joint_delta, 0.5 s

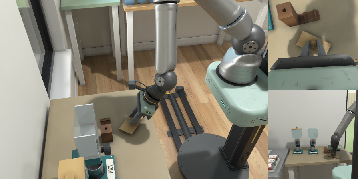R joints 20 44 42 134 58 -42 132, 494 92 29, 51 -7 -86, -14 -99 0, 23. Torso joints 524. Camera 589 720 752, -12 -73 -67, -98 17 -1

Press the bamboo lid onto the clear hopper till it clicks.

R510452519503557530457484
